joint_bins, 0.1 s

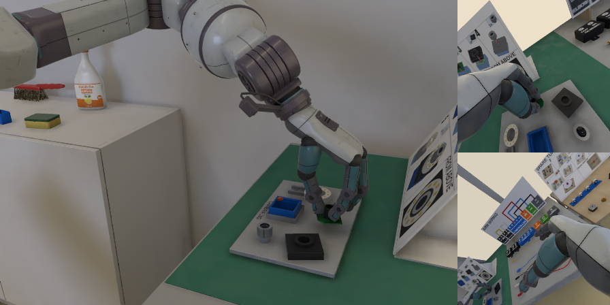R joints 82 29 -16 121 70 -86 94, 701 -41 281, -9 93 -36, 93 -5 -36, 119, tips 21 -14 152, 30 130 154, 6 130 155. L joints 84 107 -59 118 65 -51 56, 564 647 57, 0 0 -100, -88 -47 0, 8, tips 21 -42 153, 34 -69 155, 9 -71 154. Torso joints 290. Camera 942 123 406, -72 59 -37, 64 76 -4

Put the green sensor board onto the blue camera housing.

128 128 128 128 128 128 128 255 128 128 128 128 128 128 128 128 128 131 131 125 126 142 137 102 0 128 128 128 128 128 128 128 128 128 128
